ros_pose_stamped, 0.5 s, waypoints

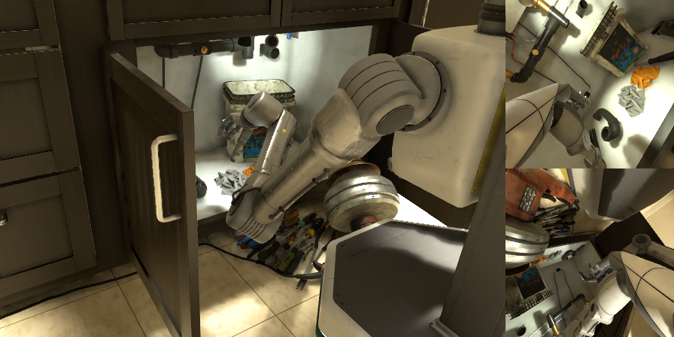R 304 -202 300, 98 -2 17, 10 90 -43, 104, tips 9 -10 133, 25 112 135, 7 113 135, -11 113 131. L 684 152 247, 27 27 -92, -93 31 -18, 104, tips 9 10 133, 25 -112 135, 6 -113 135, -11 -113 131. Base. Camera -368 780 820, 73 -49 -47, -54 -84 4
right_pose: {position: {x: 0.3037, y: -0.2023, z: 0.3001}, orientation: {x: -0.137, y: 0.628, z: -0.181, w: 0.744}}
right_gripper: {position: 0.1037}
right_thumb: {thumb_x: 0.0088, thumb_y: -0.0100, thumb_z: 0.1331}
right_index: {index_x: 0.0249, index_y: 0.1123, index_z: 0.1349}
right_middle: {middle_x: 0.0065, middle_y: 0.1128, middle_z: 0.1353}
right_ring: {ring_x: -0.0114, ring_y: 0.1132, ring_z: 0.1313}
left_pose: {position: {x: 0.6844, y: 0.1517, z: 0.2475}, orientation: {x: -0.589, y: 0.784, z: 0.028, w: 0.193}}
left_gripper: {position: 0.1037}
left_thumb: {thumb_x: 0.0088, thumb_y: 0.0100, thumb_z: 0.1331}
left_index: {index_x: 0.0249, index_y: -0.1124, index_z: 0.1349}
left_middle: {middle_x: 0.0065, middle_y: -0.1126, middle_z: 0.1353}
left_ring: {ring_x: -0.0113, ring_y: -0.1132, ring_z: 0.1313}
base: {forward: 0.0000, left: 0.0000, turn_left: 0.000}

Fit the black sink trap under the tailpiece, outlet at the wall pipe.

right_pose: {position: {x: 0.3037, y: -0.2022, z: 0.3001}, orientation: {x: -0.137, y: 0.627, z: -0.181, w: 0.745}}
right_thumb: {thumb_x: 0.0088, thumb_y: -0.0099, thumb_z: 0.1331}
right_index: {index_x: 0.0249, index_y: 0.1122, index_z: 0.1349}
right_middle: {middle_x: 0.0065, middle_y: 0.1127, middle_z: 0.1354}
right_ring: {ring_x: -0.0114, ring_y: 0.1130, ring_z: 0.1314}
left_pose: {position: {x: 0.7924, y: 0.2136, z: 0.1807}, orientation: {x: -0.621, y: 0.779, z: -0.080, w: 0.030}}
